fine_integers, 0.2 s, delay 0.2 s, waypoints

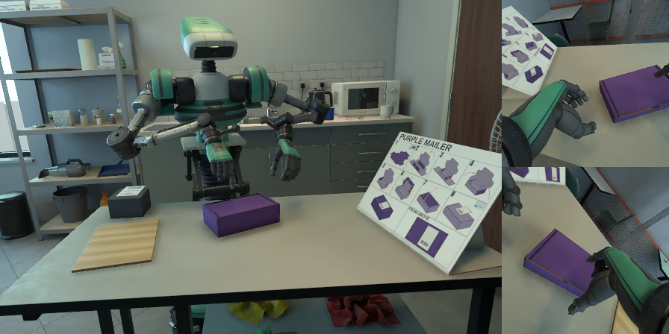R 456 -30 127, 3 0 -100, 98 19 3, 70, tips 15 -12 123, 15 101 125, 6 44 74, -10 40 67, -21 38 63. L 434 165 123, 7 -42 -90, -96 -28 5, 46, tips 15 -17 124, 21 -78 126, 4 -77 125, -12 -78 121, -27 -79 109. Base. Camera 1509 -209 456, -94 24 -25, 26 97 -5
45625,-3026,12739,19815,24110,294,6960,1482,-1209,12302,1523,10126,12511,599,4376,7437,-959,3999,6686,-2111,3786,6292,43388,16452,12332,22470,-16712,4568,4570,1465,-1656,12419,2066,-7753,12558,385,-7698,12514,-1227,-7756,12121,-2698,-7946,10898,0,0,0

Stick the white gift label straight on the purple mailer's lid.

45626,-3023,12730,19815,24112,294,6997,1486,-1272,12269,1516,10534,12302,603,4378,7396,-952,4007,6680,-2066,3788,6099,43365,16448,12343,22470,-16711,4566,4565,1450,-1669,12419,2038,-7838,12542,389,-7706,12510,-1222,-7683,12123,-2703,-7962,10897,438,2425,-293
